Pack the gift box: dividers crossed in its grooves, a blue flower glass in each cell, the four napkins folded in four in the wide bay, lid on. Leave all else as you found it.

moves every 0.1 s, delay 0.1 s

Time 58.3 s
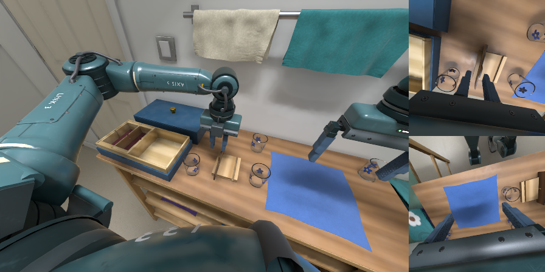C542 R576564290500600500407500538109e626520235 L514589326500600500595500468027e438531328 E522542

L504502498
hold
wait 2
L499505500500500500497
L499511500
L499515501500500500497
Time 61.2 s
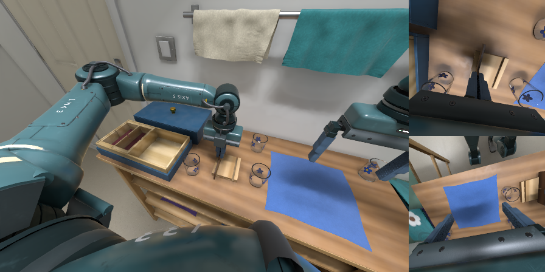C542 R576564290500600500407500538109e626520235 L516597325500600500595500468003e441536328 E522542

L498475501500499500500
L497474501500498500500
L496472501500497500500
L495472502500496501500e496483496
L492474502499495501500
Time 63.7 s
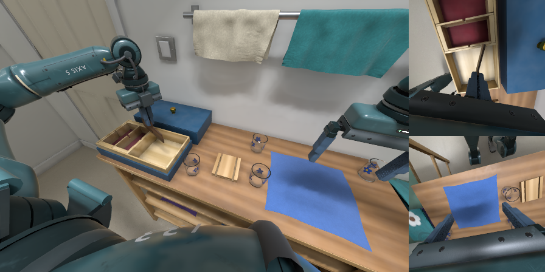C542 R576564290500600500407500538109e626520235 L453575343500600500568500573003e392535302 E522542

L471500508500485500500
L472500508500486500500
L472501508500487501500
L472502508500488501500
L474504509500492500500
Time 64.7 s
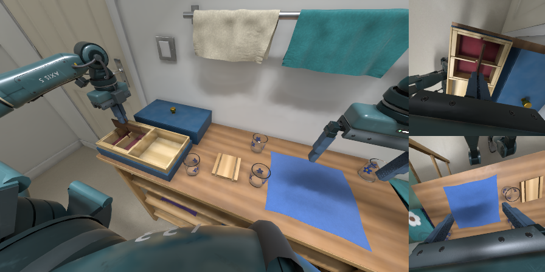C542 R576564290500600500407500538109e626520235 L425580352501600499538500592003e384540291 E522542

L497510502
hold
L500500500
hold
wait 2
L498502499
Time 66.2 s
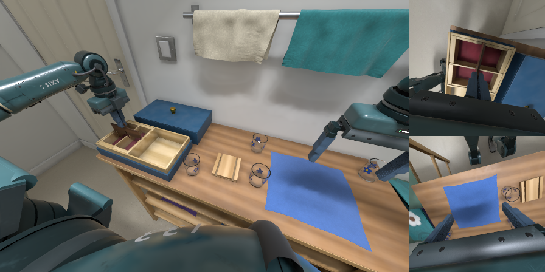C542 R576564290500600500407500538109e626520235 L423585352500600500538500592003e383541289 E522542

L500506500
L500506500
L500506500
L500506500
L500506500
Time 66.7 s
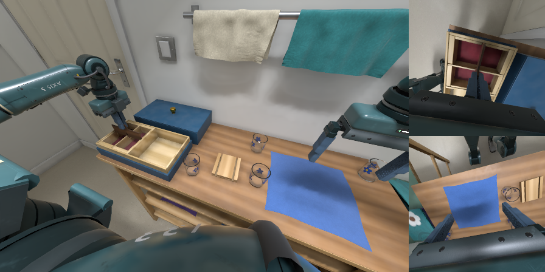C542 R576564290500600500407500538109e626520235 L423587352501600500538500592003e382542289 E522542

L500506500
L500506500
L500505500
L500505500
L500506500
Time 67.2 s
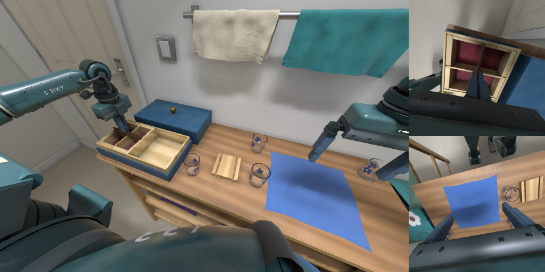C542 R576564290500600500407500538109e626520235 L423590352501600500538500592003e382542289 E522542

L500506500
L500506500
L500505500
L500506500
L500506500
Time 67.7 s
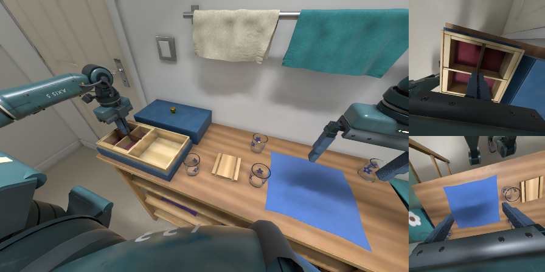C542 R576564290500600500407500538109e626520235 L423593352501600500538500592003e382542288 E522542

L500506500
L500506500
L500500500
hold
hold
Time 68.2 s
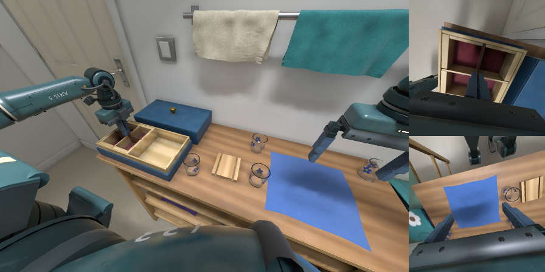C542 R576564290500600501407500538109e626520235 L423595352500600500538500592003e382542289 E522542

hold
hold
hold
L499500500500500500517
hold
hold
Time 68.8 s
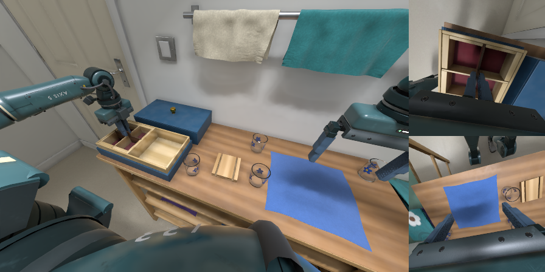C542 R576564290500600500407500538109e626520235 L423595352501600500538500592012e382542288 E522542

hold
hold
hold
L501491500500500500506
L502482499500500500515
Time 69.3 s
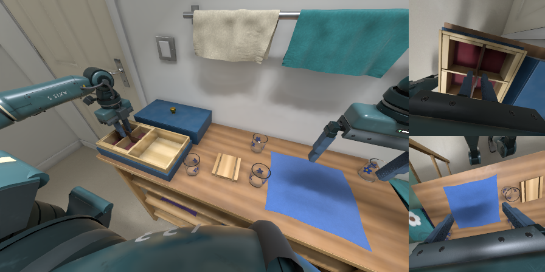C542 R576564290500600500407500538109e626520235 L423595352500600499538500592020e382542288 E522542

L505477498
L508478497500502500518
L514480494500504501500
L520483491500506501518
L525487489501508500500
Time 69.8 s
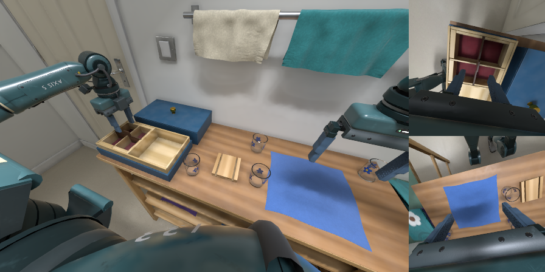C542 R576564290500600500407500538109e626520235 L428584350500600500542500591055e383541290 E522542

L527491487500510500505
L530496486500511500500
L533500486500511500503
L534502484500511500500
L534502484499512500503
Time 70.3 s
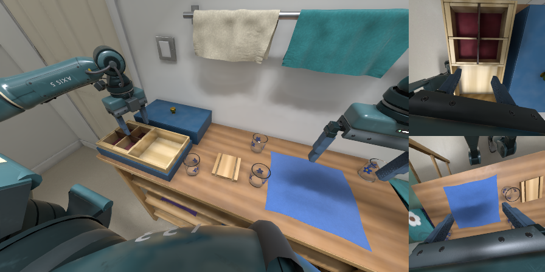C542 R576564290500600500407500538109e626520235 L443581342499600501558500581068e386540294 E522542

L534502484499512499500
L535502485500512499503e514492516
L535501484500512500500
L534501484500512500503
L534502485500512499500
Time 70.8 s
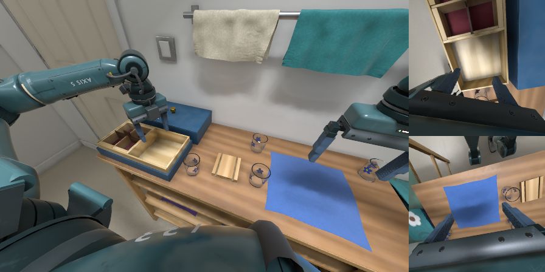C542 R576564290500600500407500538109e626520235 L462581334499600500575500566077e393537303 E522542

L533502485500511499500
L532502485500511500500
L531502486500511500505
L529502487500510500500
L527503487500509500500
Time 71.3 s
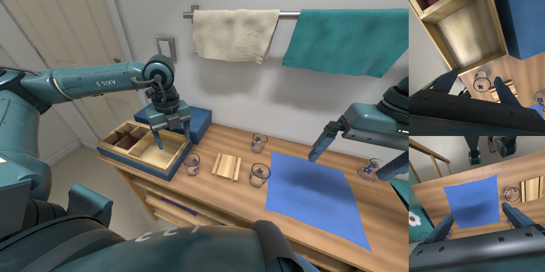C542 R576564290500600500407500538109e626520235 L479583326500600501587500549082e404535313 E522542

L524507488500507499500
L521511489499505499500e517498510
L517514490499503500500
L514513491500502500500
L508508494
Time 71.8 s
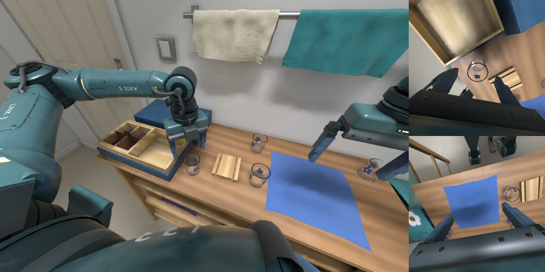C542 R576564290500600500407500538109e626520235 L490588320500600500592500540082e414534320 E522542

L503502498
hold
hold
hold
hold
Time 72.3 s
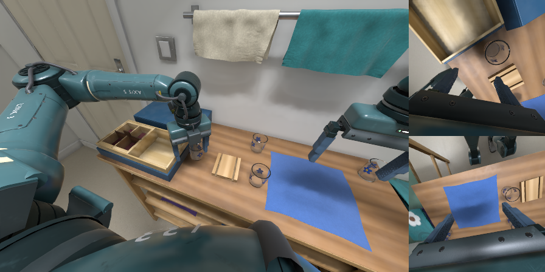C542 R576564290500600500407500538109e626520235 L492589319500600500592500540082e417535321 E522542

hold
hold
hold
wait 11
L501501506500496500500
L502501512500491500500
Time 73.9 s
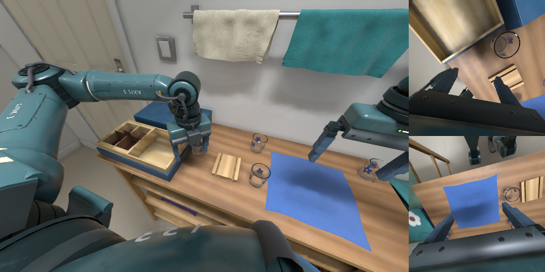C542 R576564290500600500407500538109e626520235 L492589319500600500592500540082e416535321 E522542

L502501515500488500500
L503501517500487500500
L503502519500486500500
L503502521500485500497
L504501521500485500500
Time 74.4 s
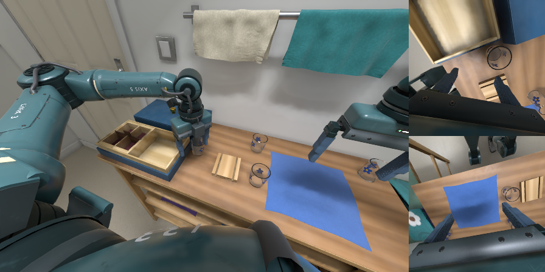C542 R576564290500600500407500538109e626520235 L493590327500600500581500558082e418535322 E522542

L504501521500485500500
L503501520501485500500
L503501518501486500500
L503501516500488500500
L502501514500490500500
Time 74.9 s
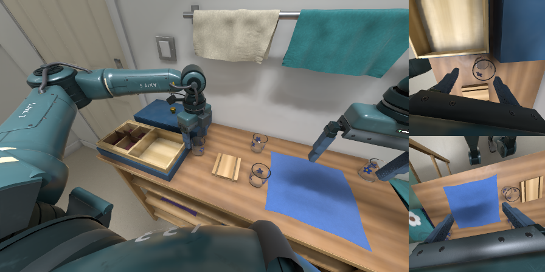C542 R576564290500600500407500538109e626520235 L495590338500600500562500578079e421536323 E522542

L501500508500494500500
hold
hold
hold
hold
L500509500500500500496
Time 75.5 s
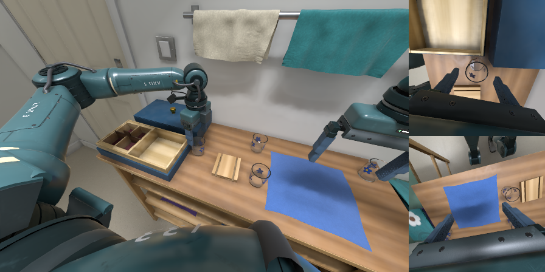C542 R576564290500600500407500538109e626520235 L496590341500600500554500584079e422536324 E522542

L500518500500501500493
L499523500
L500521500501500499500
L500513499e500503500
Le501497500
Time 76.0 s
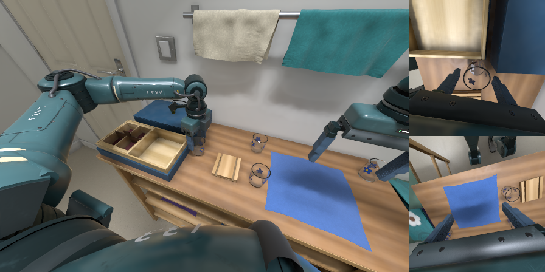C542 R576564290500600500407500538109e626520235 L496599341500600500555500584072e422540324 E522542

hold
hold
L500500500500500500495
hold
L500500500500500500495
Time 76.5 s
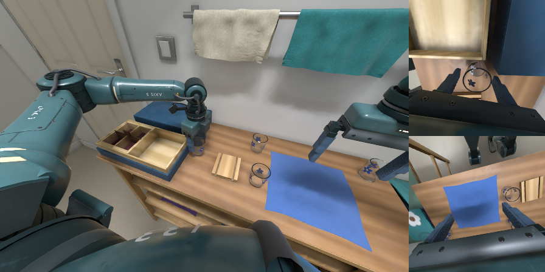C542 R576564290500600500407500538109e626520235 L496600341500600501555499584068e422539324 E522542

hold
L500500500500500500495
hold
L500500500500500500495
hold
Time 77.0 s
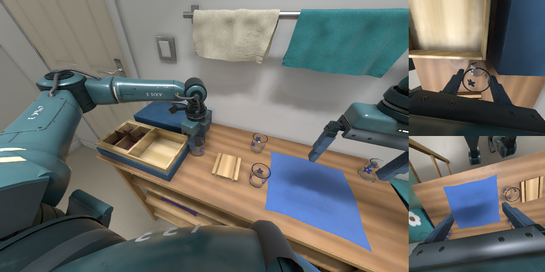C542 R576564290500600500407500538109e626520235 L496600341500600501555499584058e422539324 E522542

hold
hold
L500490500
L500481500500500500505
L500475500
L499473500
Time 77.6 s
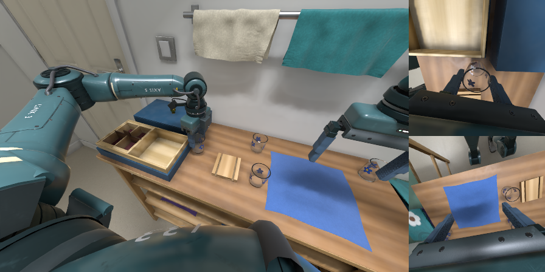C542 R576564290500600500407500538109e626520235 L496595341500600501555499584057e422537324 E522542

L498470501
L496470502
L493470503
L488473504499501500500
L480480506499503500500
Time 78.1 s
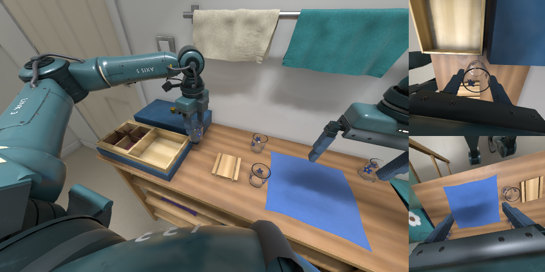C542 R576564290500600500407500538109e626520235 L493579342500600501555499584057e421532323 E522542

L473488508500506500500
L467495509500508500500
L464499510500509500500
L463500510500510500500
L462500510500510501500e476502484
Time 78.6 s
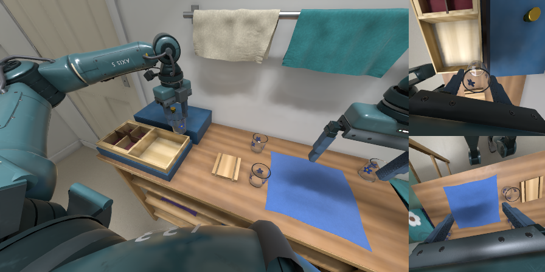C542 R576564290500600500407500538109e626520235 L477575347501600500565499576057e410532317 E522542

L461500510500509501500
L462500510500509500500
L462500510500510500500
L462500510500510501500
L462499509500510501500
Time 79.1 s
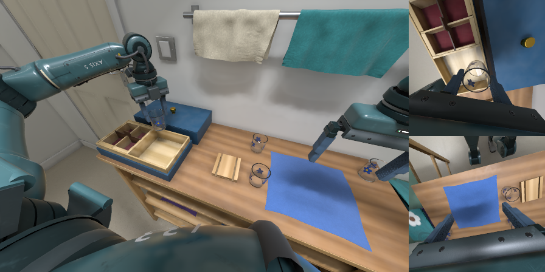C542 R576564290500600500407500538109e626520235 L457575352501600500578500562057e398535308 E522542

L463500509500509500500
L464500509500509500500
L464500510500509501500
L465499510500509501500
L467500509500508500500
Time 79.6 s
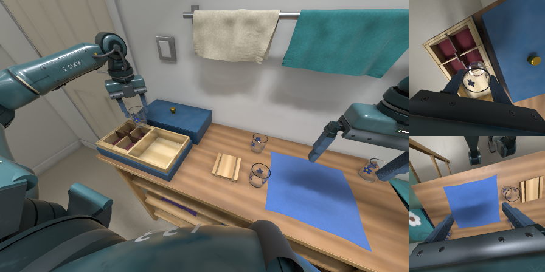C542 R576564290500600500407500538109e626520235 L437575357500600499588500548057e391537301 E522542

L469502508500507500500
L472504508500506500500
L476507508
L480510508
L486514506
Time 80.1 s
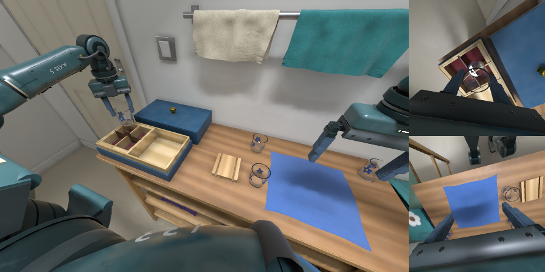C542 R576564290500600500407500538109e626520235 L422577362500600499592500539057e388539297 E522542

L492516504
L496511502
hold
hold
hold
hold
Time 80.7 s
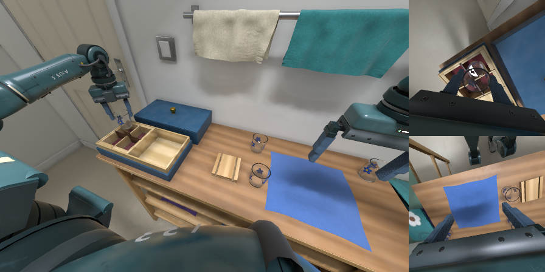C542 R576564290500600500407500538109e626520235 L419582363500600499592500539057e387540296 E522542

L501500499
L502502498
L502504499
L501505500
L500506500
L500506500
